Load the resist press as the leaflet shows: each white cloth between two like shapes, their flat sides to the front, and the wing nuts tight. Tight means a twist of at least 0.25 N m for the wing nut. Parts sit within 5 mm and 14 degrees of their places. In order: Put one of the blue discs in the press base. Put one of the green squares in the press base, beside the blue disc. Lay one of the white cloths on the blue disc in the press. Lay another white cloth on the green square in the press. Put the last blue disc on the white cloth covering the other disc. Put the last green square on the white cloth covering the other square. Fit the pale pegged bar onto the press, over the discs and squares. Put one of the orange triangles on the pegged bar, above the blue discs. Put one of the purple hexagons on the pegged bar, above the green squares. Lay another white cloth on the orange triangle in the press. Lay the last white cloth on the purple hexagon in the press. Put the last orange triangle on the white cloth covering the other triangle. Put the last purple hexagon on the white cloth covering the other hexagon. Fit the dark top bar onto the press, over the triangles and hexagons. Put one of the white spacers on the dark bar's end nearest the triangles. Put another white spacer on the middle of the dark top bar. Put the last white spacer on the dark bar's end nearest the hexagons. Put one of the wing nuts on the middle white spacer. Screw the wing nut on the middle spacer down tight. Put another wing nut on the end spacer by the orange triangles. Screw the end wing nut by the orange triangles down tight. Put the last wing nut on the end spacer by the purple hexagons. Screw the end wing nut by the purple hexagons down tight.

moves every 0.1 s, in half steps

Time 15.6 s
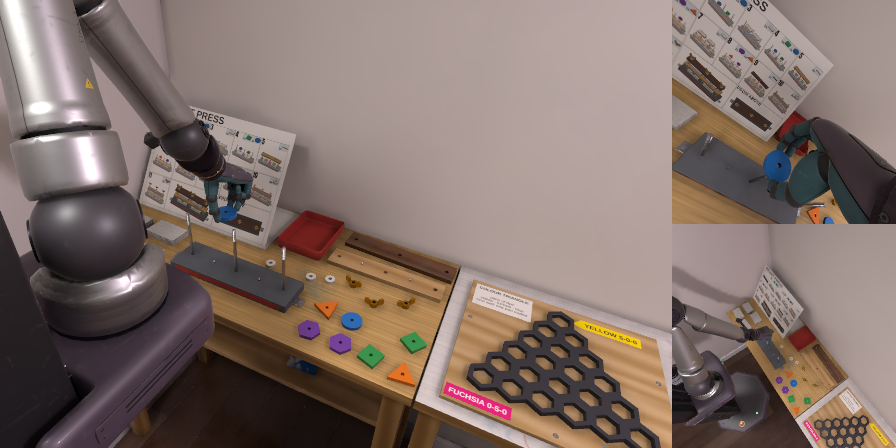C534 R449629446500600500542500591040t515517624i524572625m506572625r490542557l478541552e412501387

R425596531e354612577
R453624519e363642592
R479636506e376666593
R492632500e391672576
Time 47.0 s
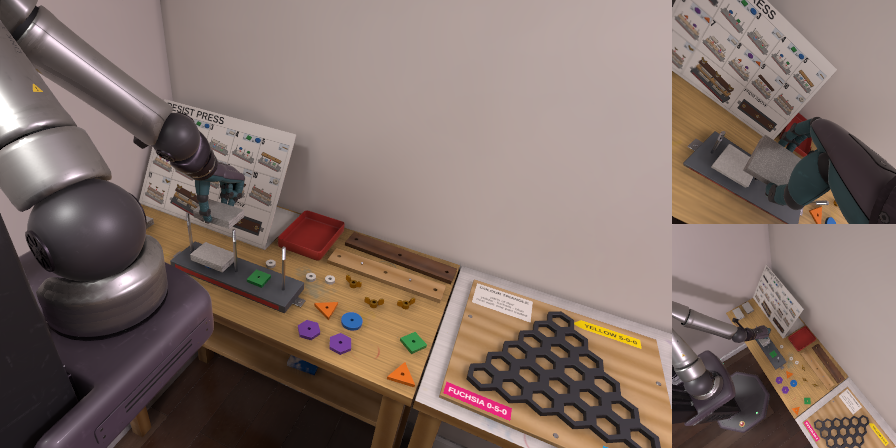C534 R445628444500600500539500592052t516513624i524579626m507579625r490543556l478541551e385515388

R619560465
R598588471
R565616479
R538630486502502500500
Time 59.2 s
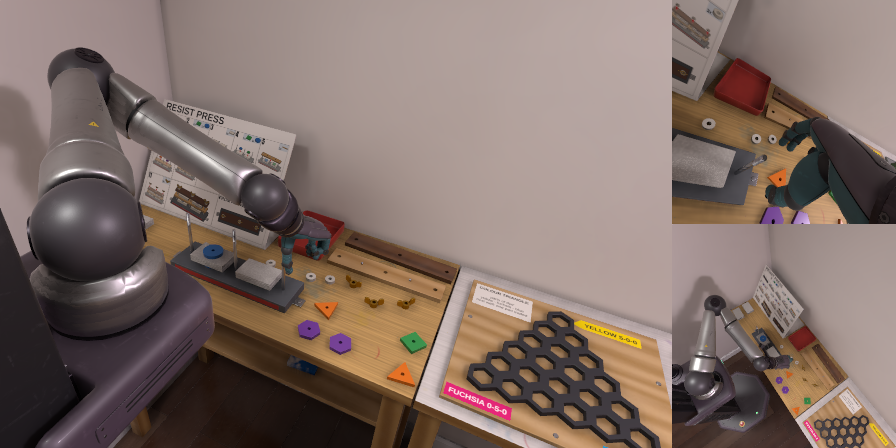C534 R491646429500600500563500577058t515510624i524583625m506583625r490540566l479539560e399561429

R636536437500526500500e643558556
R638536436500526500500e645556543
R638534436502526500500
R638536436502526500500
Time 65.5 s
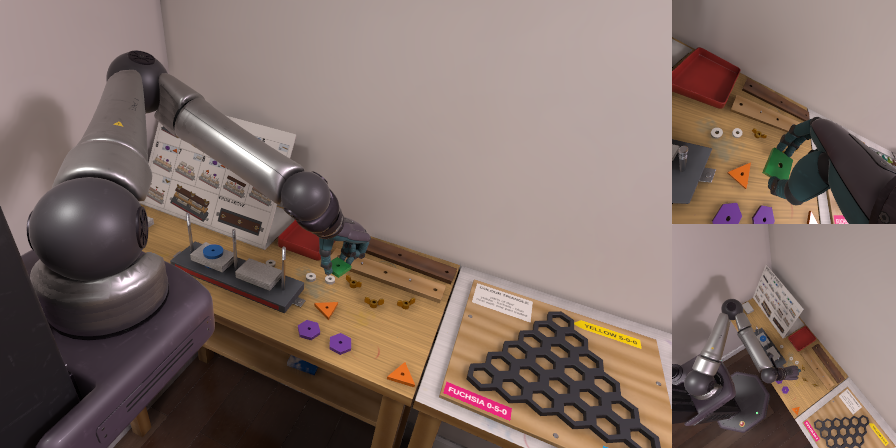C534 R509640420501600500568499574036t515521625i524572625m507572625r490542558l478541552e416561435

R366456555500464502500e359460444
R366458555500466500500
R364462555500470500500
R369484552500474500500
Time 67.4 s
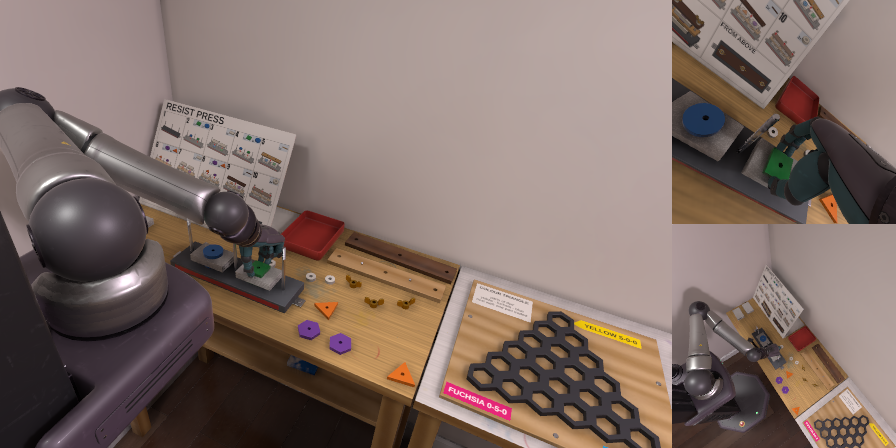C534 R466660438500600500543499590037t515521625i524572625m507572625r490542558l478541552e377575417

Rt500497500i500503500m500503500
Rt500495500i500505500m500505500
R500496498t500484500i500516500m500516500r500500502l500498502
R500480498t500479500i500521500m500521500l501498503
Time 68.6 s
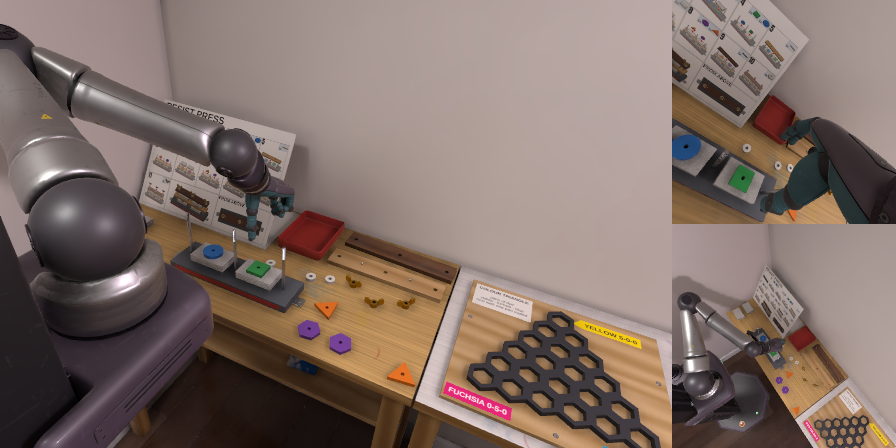C534 R473630439500600501543499590084t515497625i524596625m507596625r490540566l478539559e380551414

R622510519
R626544520
R628560520e632556582
R626566520e634566570
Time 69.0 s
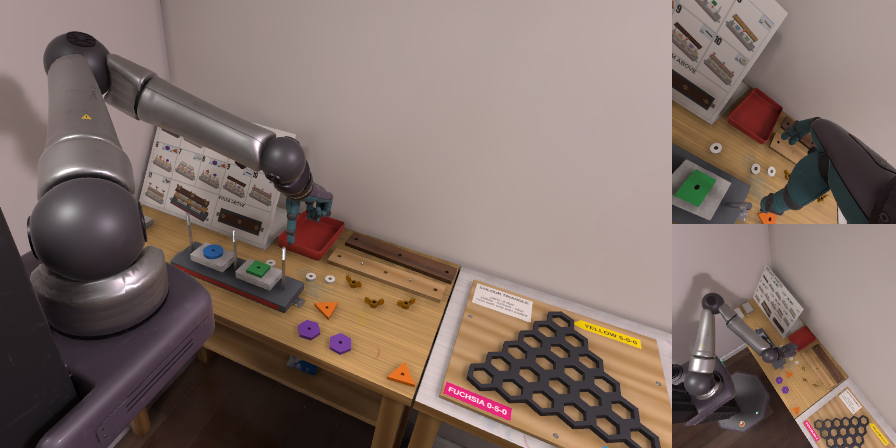C534 R490635443500600500543500591084t515497625i524596625m507596625r490540566l478539559e400555428

R626568520e635572557
R626568520502498500500
R626570520
R626570520
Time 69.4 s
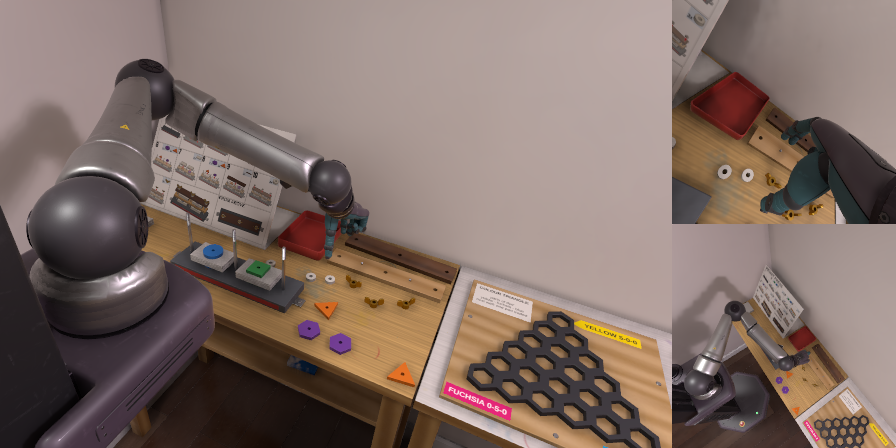C534 R512647447500600500542500591084t515497625i524596625m507596625r490540566l478539559e421565436

R626568520e625564512
R626568520e621566505
R622566519e615562496
R603560517
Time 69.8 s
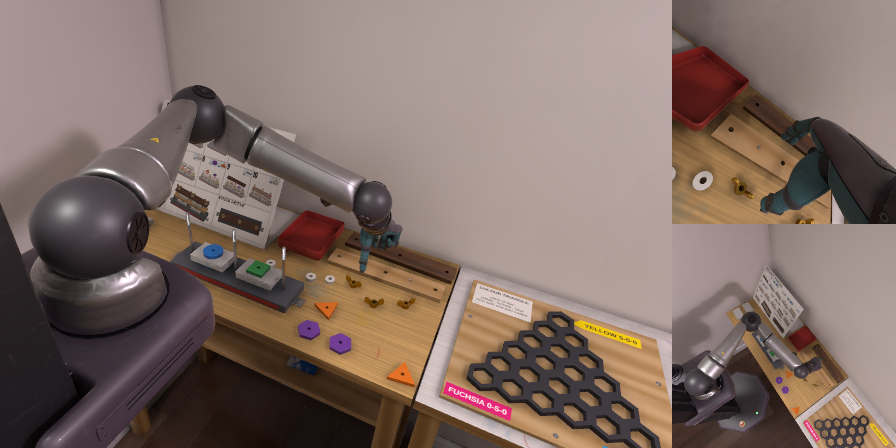C534 R530656450500600500542500591084t515497625i524596625m507596625r490540566l478539559e441575438

R580550513
R548532507
hold
hold
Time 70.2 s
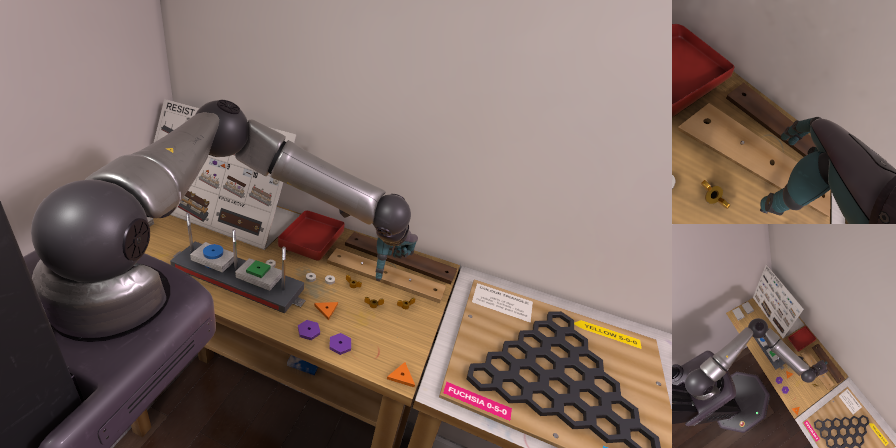C534 R540663452500600501542500591084t515497625i524596625m507596625r490540566l478539559e451580436

R502500500
hold
hold
R502510502t500501500i500499500m499499500
R503522504t500506501i500497501m499496501r500500498l501500499
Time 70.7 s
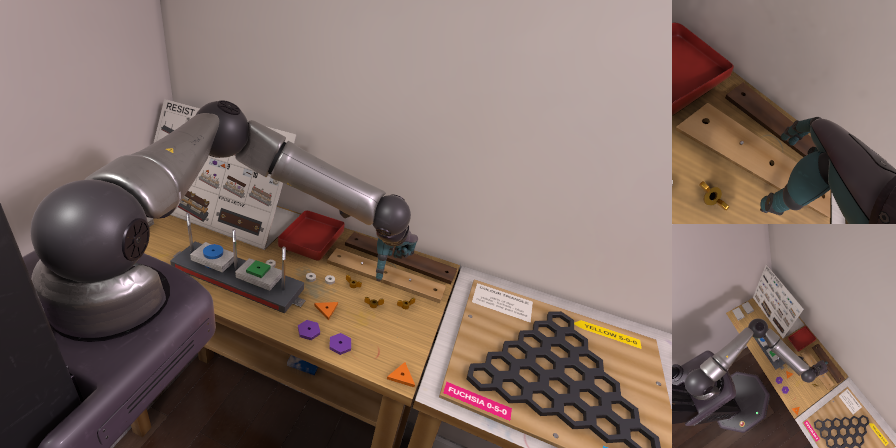C534 R541664452500600501542499591083t515498625i524595625m506596625r490540566l478539559e451580436

R503534506t500501500i500499500m500499500r501500500l501500500
R501538504t500504500i500497500m500498500r500500499l500500499e506528497
R498538502t500501500r500500501l500500501e504528497
R498532500t500502500i500499500m500497500e504524497
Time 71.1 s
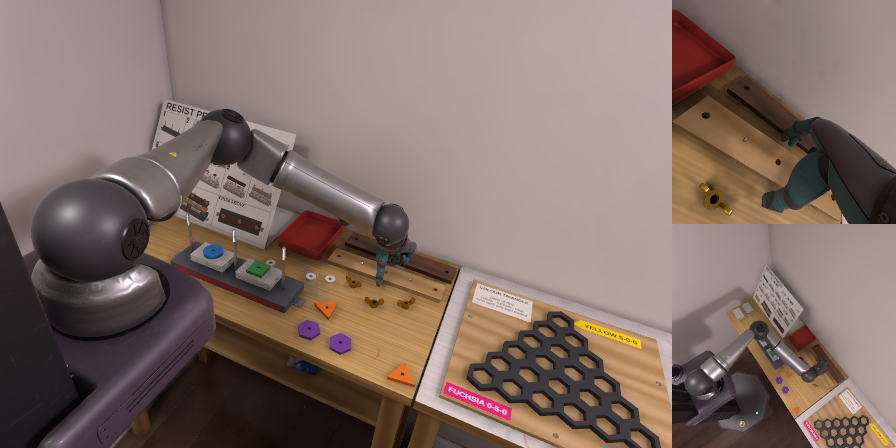C534 R541670453500600501542499591076t515501625i524592626m506593625r490540566l479539559e452584436

R500522500t500498500i500501500m500499500e502518498
Rt500503500i500498500m500498500r500500499l500500499
Rt500506500i500496500m500497500r500500497l501500497
hold
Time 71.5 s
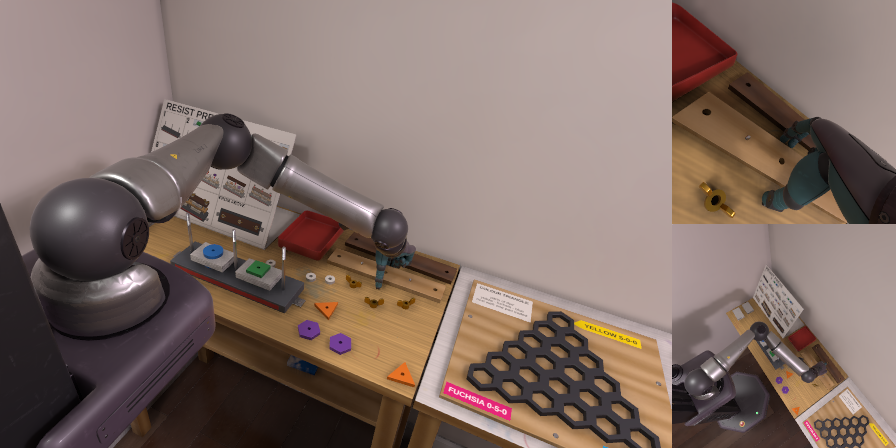C534 R541672453500600501542499591071t515504625i524590626m506590625r490540564l479539558e452586435

R500500498t500505500r500500497l501501497
Rt500503500i500501500r500500497
Rt500510500i500495500m500494500l500501498
Rt501520499i499489500m500489499r500501498
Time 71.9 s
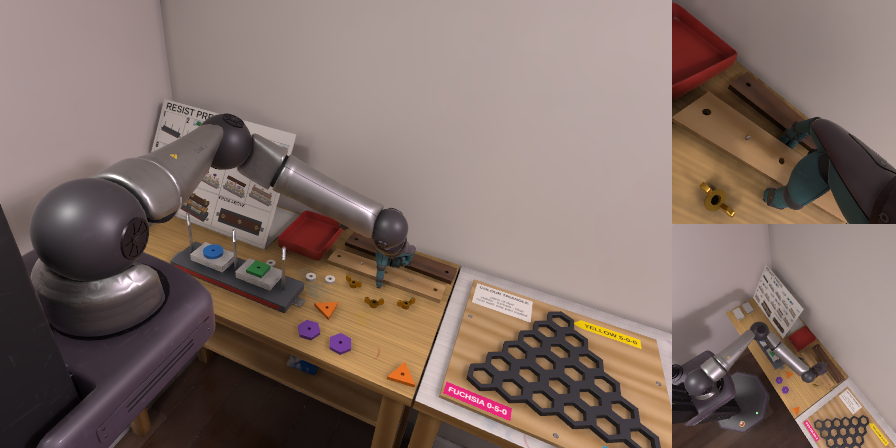C534 R541672453500600501542499591063t515509625i524586626m506586625r490540561l479540555e452586435

Rt501529496i499485499m500485498r500501498l500501498
Rt501524496i499488499r500501497l500501498
Rt501527494i499483498m500484497l500501498
Rr500501498l500501498
Rm499484497r499501498
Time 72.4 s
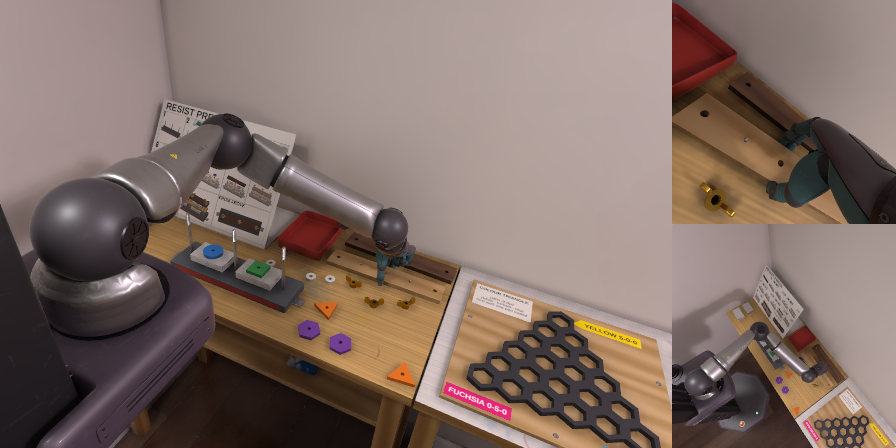C534 R541672453500600500542500591050t515515625i523581626m507581625r490542558l479541552e453586435

R500500498t502528493
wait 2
R500490498
R500478498
R500460498
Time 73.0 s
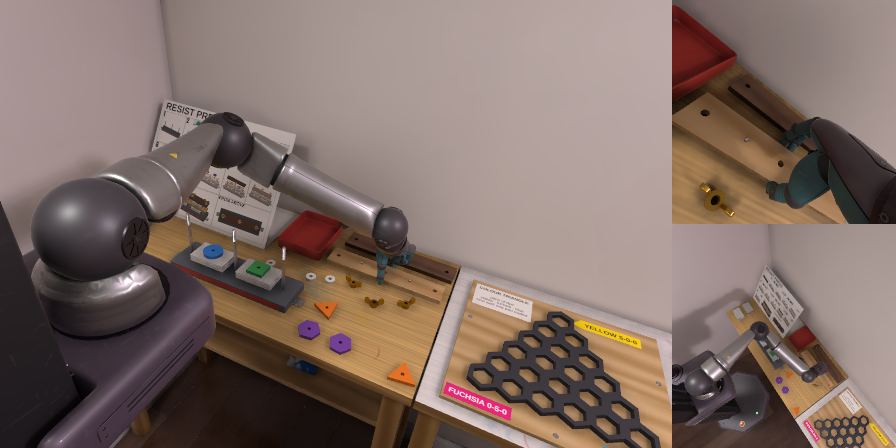C534 R541671453500600501542499591050t516515624i523580626m506580625r490542556l478542551e452585435

R500450498
R500458498
hold
R500488498
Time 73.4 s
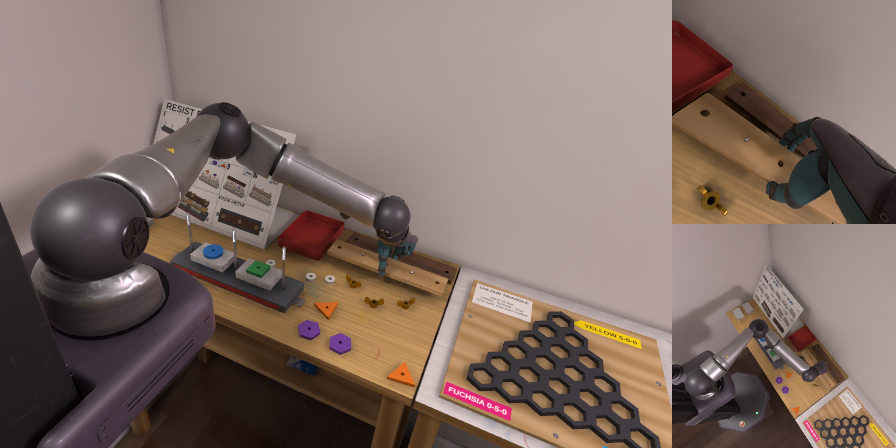C534 R541665453500600501542499591050t516515624i523580626m506580625r490542556l478542551e452581436

hold
hold
hold
R496474499
R489450498
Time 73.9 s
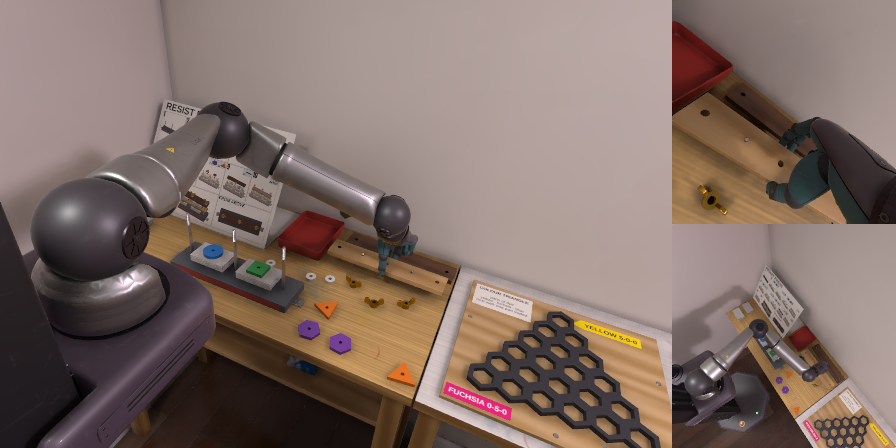C534 R541664453500600501542499591050t516515624i523580626m506580625r490542556l478542551e451580436

R467426496
R441416491e429450510
R406424488e400452509
R381434484e381458505
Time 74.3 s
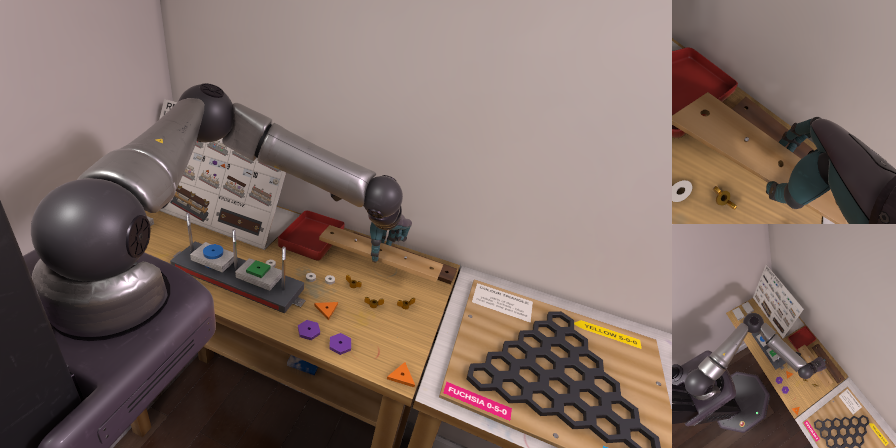C534 R533652453501600501542499591050t516515624i523580626m506580625r490542556l478542551e442573437

R364446484
R356452483500498500500
R354456483
R354456481e355452465
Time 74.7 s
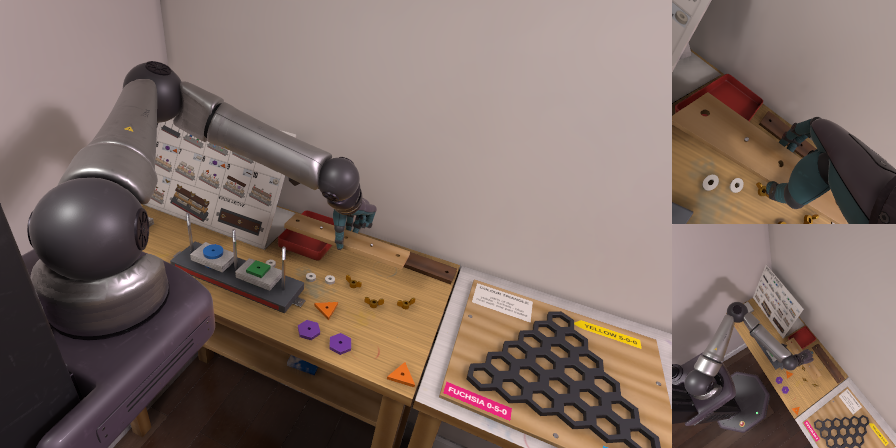C534 R511644450501600501542498591050t516515624i523580626m506580625r490542556l478542551e421565436

R356456481e352454453
R356456481500500500500
R356456481
R356454481
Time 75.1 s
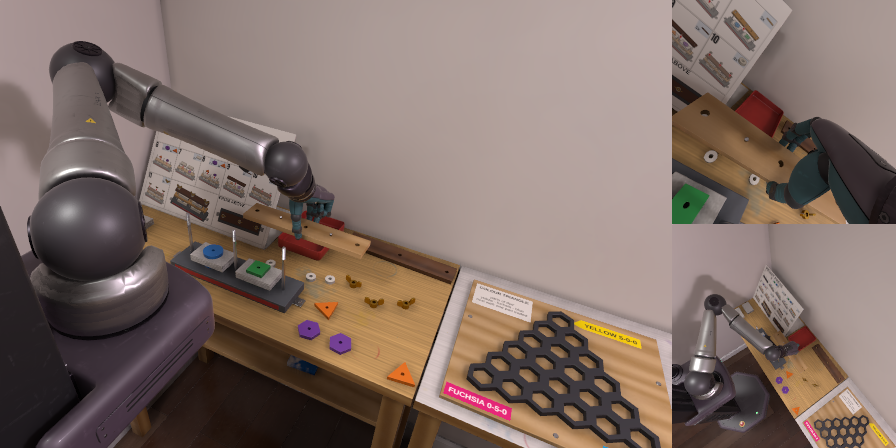C534 R491638448502600501541498591050t516515624i523580626m506580625r490542556l478542551e397557427

R356454481500498500500e354450390
R360456482
R366462483
R381472484
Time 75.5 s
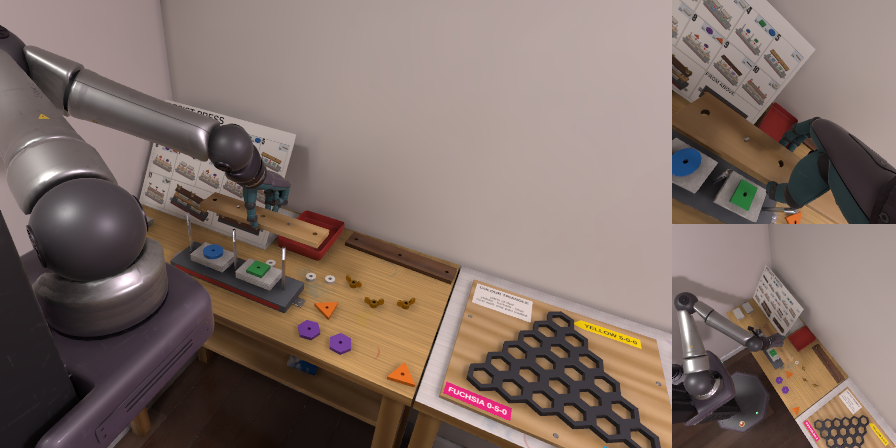C534 R466630446502600502541498591050t516515624i523580626m506580625r490542556l478542551e375549409

R410494487
R439518489
R468530494
R485530497
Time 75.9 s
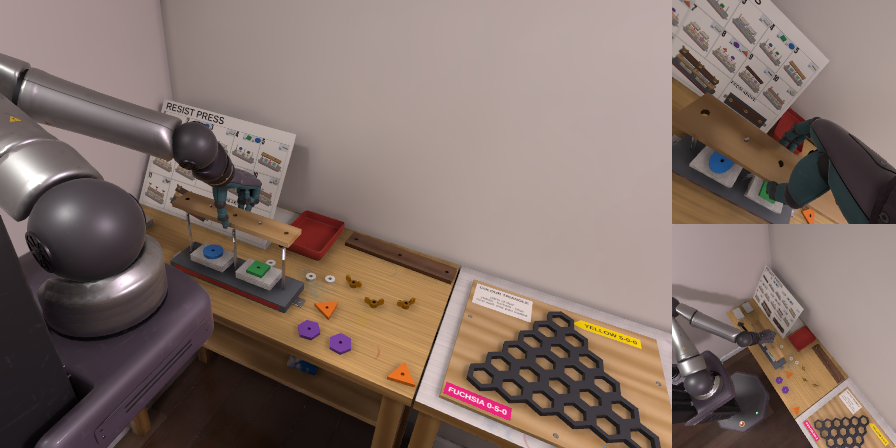C534 R454631444502600501541498591050t516515624i523580626m506580625r490542556l478542551e365548397

hold
R500508498
R502502498500500500500
hold
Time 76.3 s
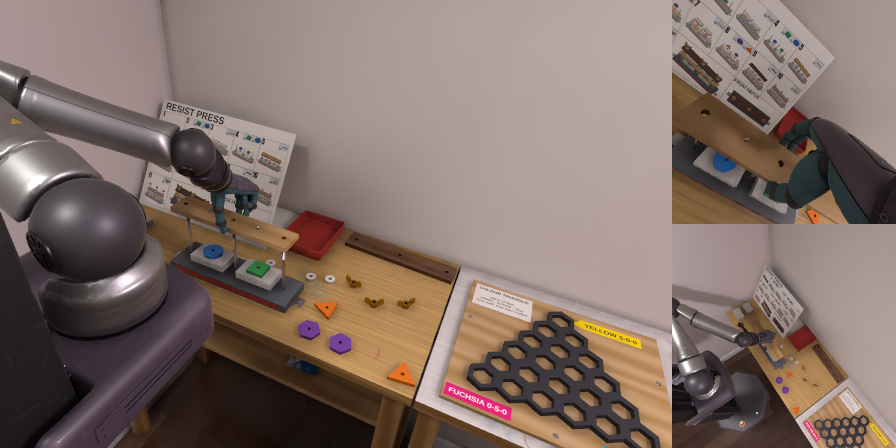C534 R453634444502600501541498591050t516515624i523580626m506580625r490542556l478542551e365550397

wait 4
R503498495
hold
hold
R502498498
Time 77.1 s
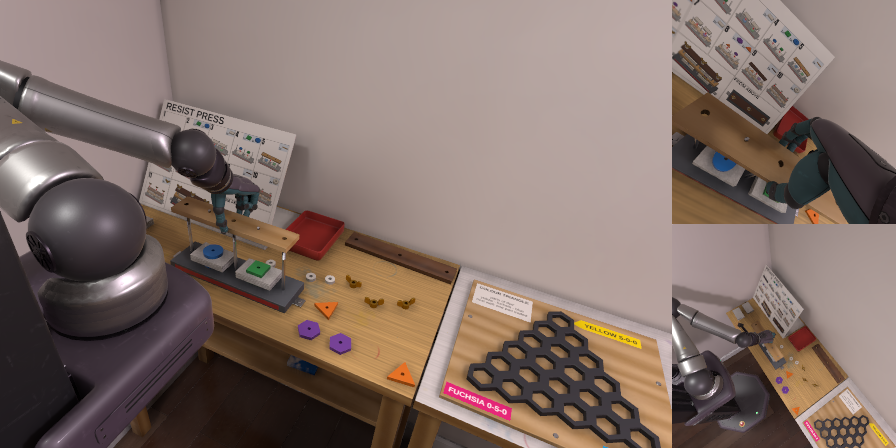C534 R453634444502600501541498591050t516515624i523580626m506580625r490542556l478542551e365550397

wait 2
R502506498
R501512496502500498500
R501512496
hold
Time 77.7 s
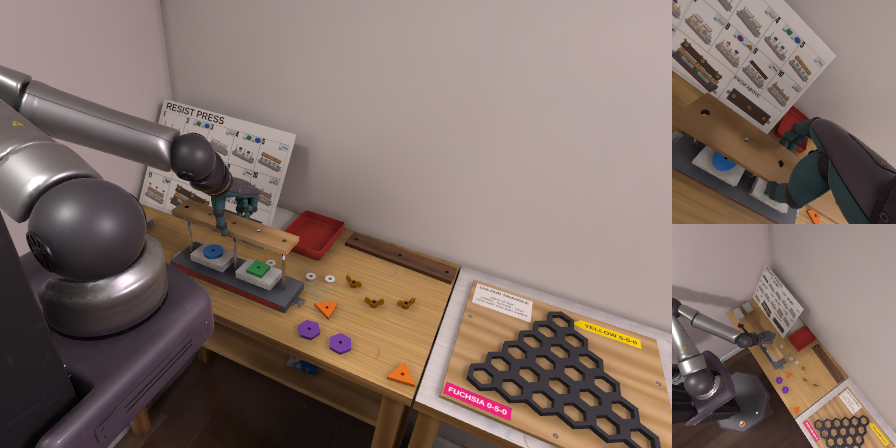C534 R453636444503600502541497591050t516515624i523580626m506580625r490542556l478542551e365552398

hold
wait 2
R500506498
R500512498
R500516498
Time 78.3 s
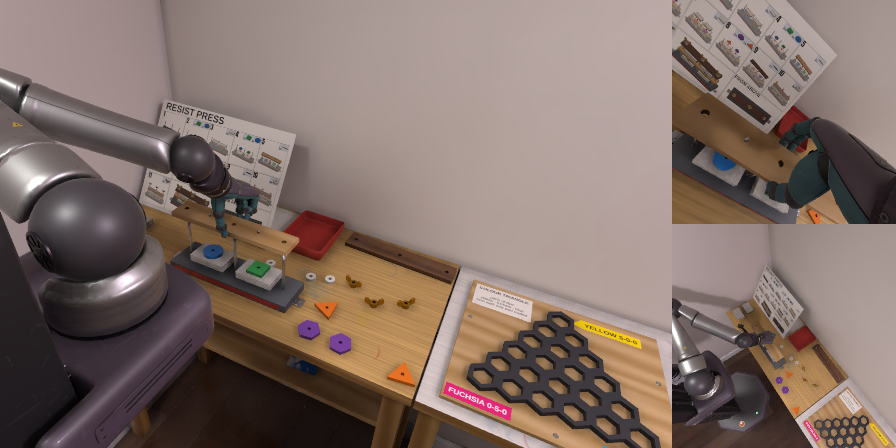C534 R453636444503600502541497591050t516515624i523580626m506580625r490542556l478542551e364553398

R502516498
Rt501528494m500485496r500501499
hold
hold
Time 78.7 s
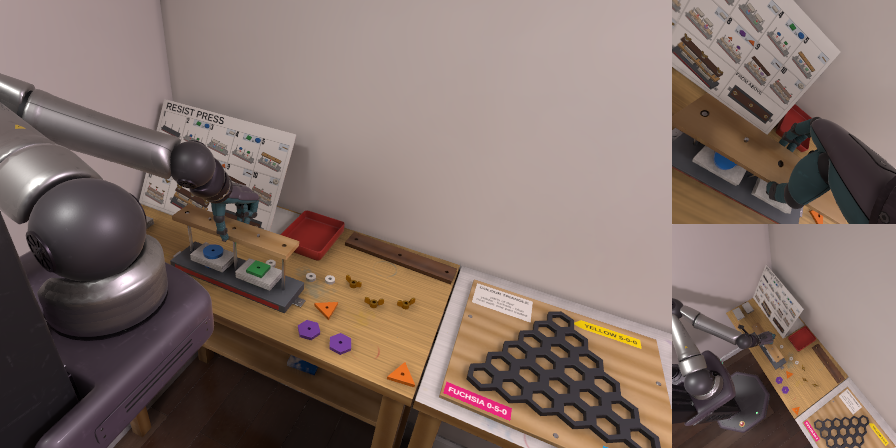C534 R453639444503600502541497591050t515515624i523580626m506580625r490543556l478542551e364555399

hold
R502518498
R502538498
R502556498500500502500
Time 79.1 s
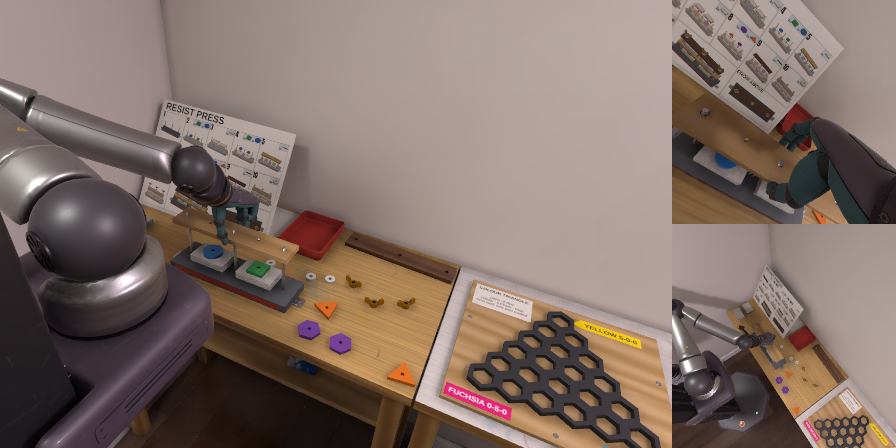C534 R453642444503600502541497591050t515515624i523580626m506580625r490543556l478542551e364557400

R502564498
R502568498
R502566498
R502556498
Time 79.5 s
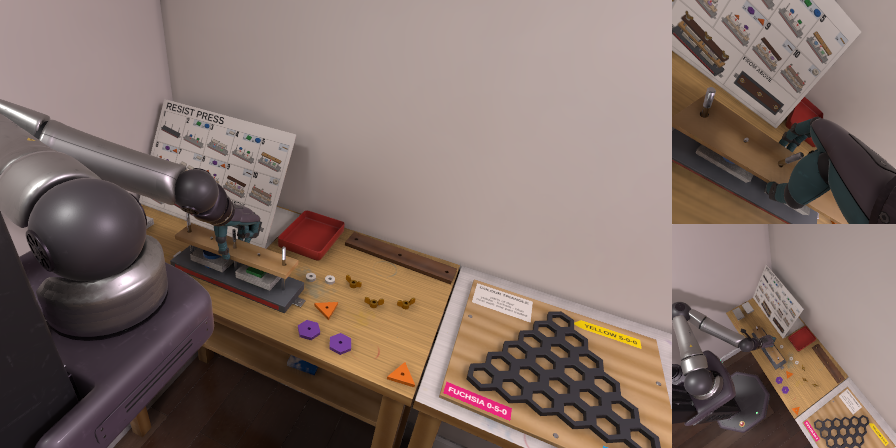C534 R453653444502600502541497591050t515515624i523580626m506580625r490543556l478542551e364567403

R502540498
R500524498
hold
hold
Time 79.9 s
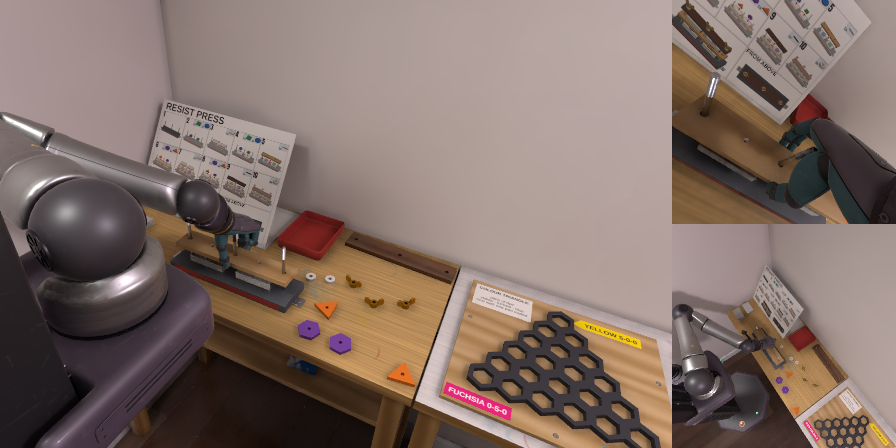C534 R453657444502600502541497591050t515515624i523580626m506580625r490543556l478542551e364573403

hold
Rt501522496i499489498m500489497
R502498498t500507499i500496499m500496499
Rt500499500i500501500m500501500
Rt500497500i500503500m500503500
Rt500496500i500505500m500505500
R502494498t500489500i500510500m500510500r500498503l501498502
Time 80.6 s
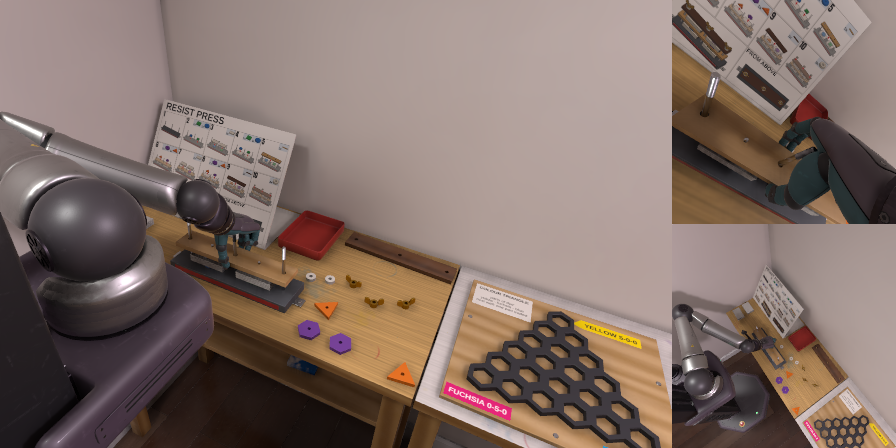C534 R453657444502600502541497591057t515511624i523583625m506583625r490543556l478542551e364573403

R502480498t500492500i500506500m500506500r500497504l500499503
R502458498t500496500i500502500m500502500r500500505l500498506
R500424498r500500503l500499504
R502394498t500501500r500500502l500500502
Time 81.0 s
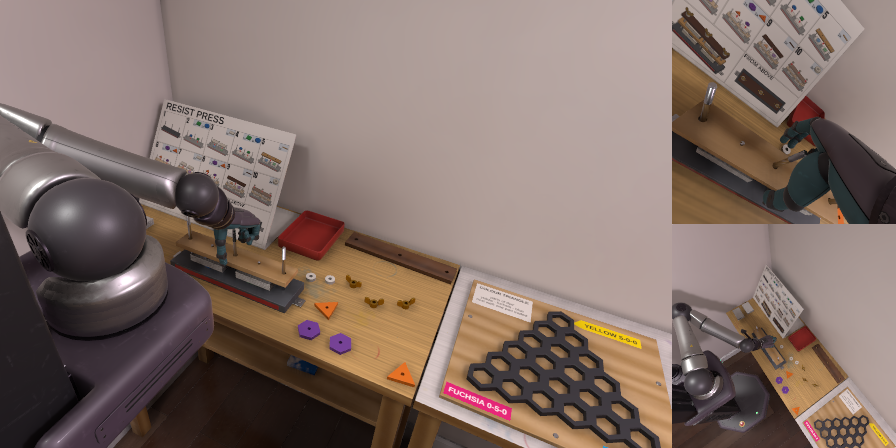C534 R453652444502600502541497591070t515504625i523589625m506589625r490541561l478539557e364568403

R503372495r500500502l501500502e503382465
R510366490r500500502
R532378475r500500502
R557400458r500500502l500500501
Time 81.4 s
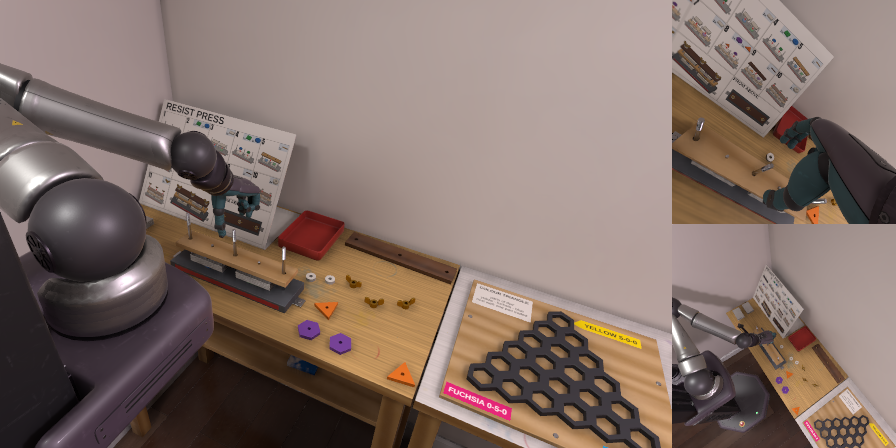C534 R454632443502600502541497591070t515504625i523589625m506589625r490541564l479539558e365549397

R584446441l500500501
R600490430500498500500r500499501
R609524424500496500500r500499501
R613542423e643538637
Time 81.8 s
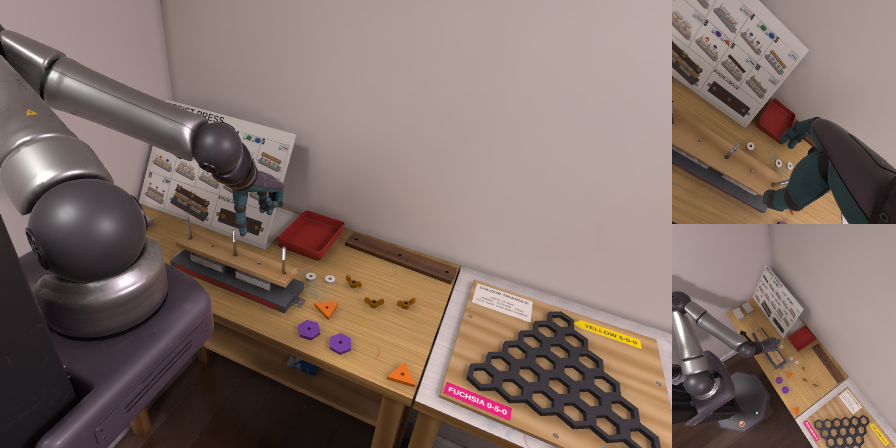C534 R468627433502600502540497592070t515504625i523589625m506589625r490540565l479539559e378544409

R613548423500496500500e662548632
R613552421500496502500e678554620
R611552421500494502500e689560602
R611552421500494502500e695562580
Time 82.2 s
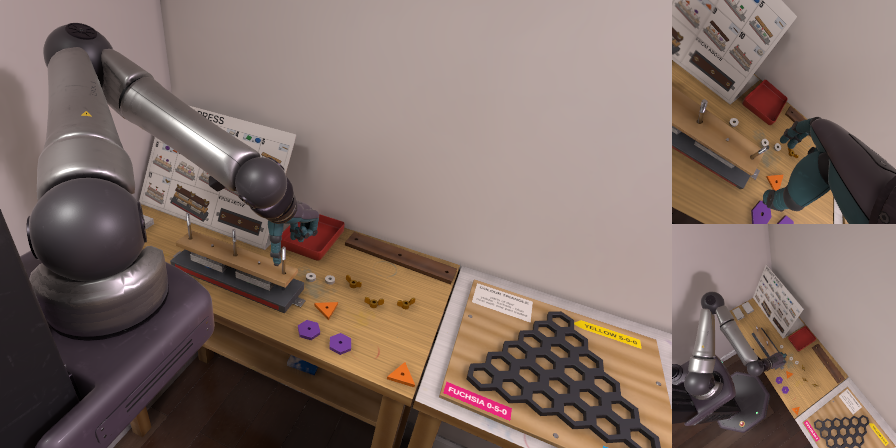C534 R486635422502600502538498593070t515504625i523589625m506589625r490540566l479539559e405553429

R611552419500494500500e698564555
R611552419500494500500e692566536
R611552419500494500500e690566514
R611552421498494502500e679568498
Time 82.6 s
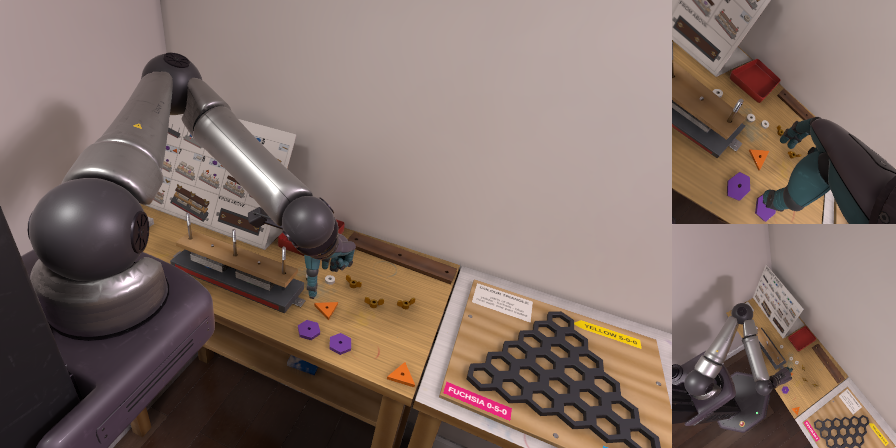C534 R503643410502600501534498594070t515504625i523589625m506589625r490540566l479539559e436563437

R611552421e670568481
R611552421500496502500
R611552419500496500500
R611552419500496500500
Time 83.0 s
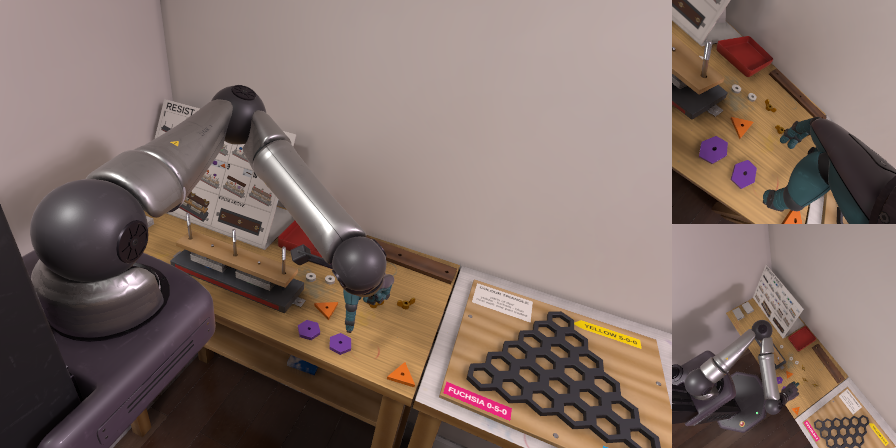C534 R519650399500600501532499595070t515504625i523589625m506589625r490540566l479539559e463573433

R609550422500496500500e629554440
R604550425500496500500e614556437
R587546436e589550444
R568540450500498498500
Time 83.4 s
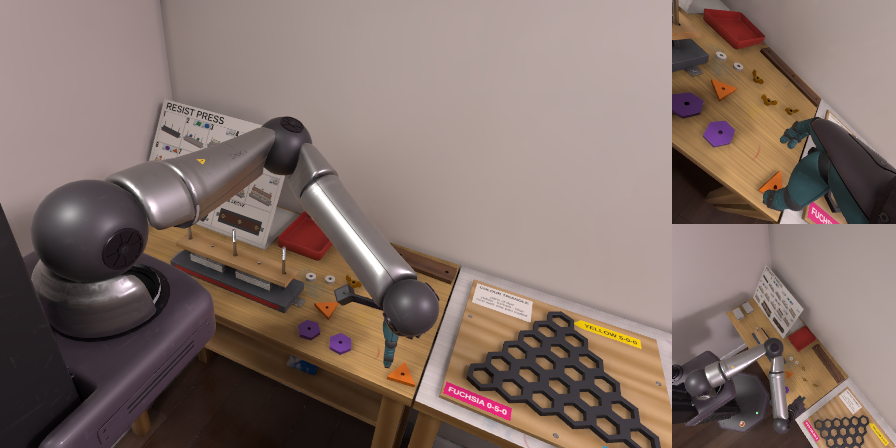C534 R538660386500600501530499595070t515504625i523589625m506589625r490540566l479539559e482582423

R543526467
hold
hold
hold
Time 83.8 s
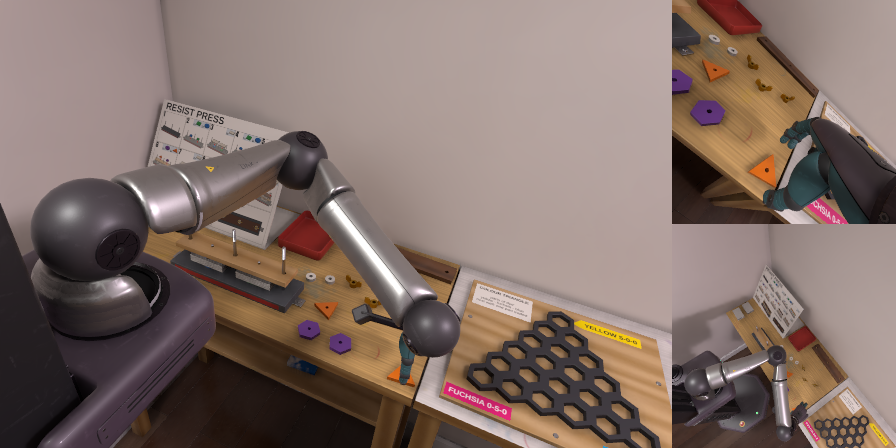C534 R543663382500600501529499596070t515504625i523589625m506589625r490540566l479539559e487584419

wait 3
R498498500
hold
hold
R496512501t500504500i500495500m500495500
R496524501
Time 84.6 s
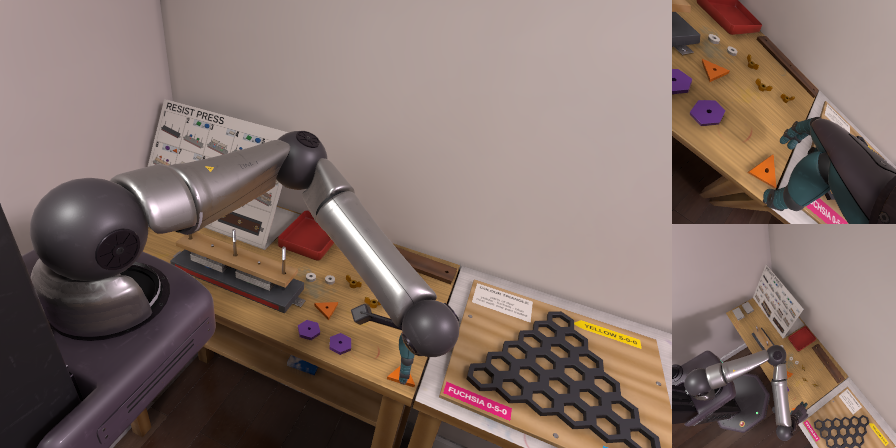C534 R543664382501600501529499596065t515506625i523586625m506586625r490540566l479539559e487584419

R494536501t500504500i500495500m500495500
R496540501t500504500i500496500m500496500
R496538501t500504500e501522496
R498532500e498524498
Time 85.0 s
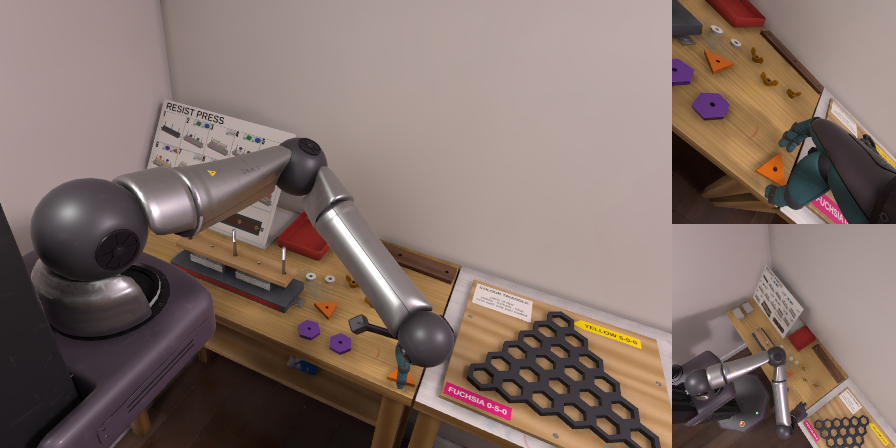C534 R543670383500600501529499596055t515511625i523581625m506581625r490540566l479539559e488587419

R498522498t500510499i500495499m500495499r500500498l500500498e501518496
Rt500503500i500498500m500498500r500500501l501500500
Rt500499500i500501500m500501500r500500501l500500501
Rt500495500
